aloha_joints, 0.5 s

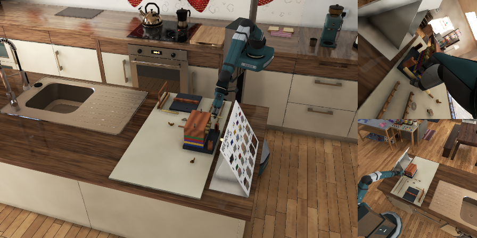R joints 87 48 81 6 -12, 110 -709 95, -12 -13 -98, 22 -97 11, 0, tips 15 36 124, 16 58 125, 7 44 64. Torso joints 718. Base. Camera 800 -2129 1227, -45 67 -59, 84 54 -2
[1.511, 0.846, 1.420, 0.112, -0.208, 0.00, 0.015, 0.036, 0.124, 0.016, 0.058, 0.125, 0.007, 0.044, 0.064, 0.718, 0.000, 0.000, 0.000]

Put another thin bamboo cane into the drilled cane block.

[1.445, 0.748, 1.412, 0.005, -0.154, 0.00, 0.016, 0.045, 0.122, 0.018, 0.050, 0.122, 0.007, 0.044, 0.063, 0.718, 0.000, 0.000, 0.000]
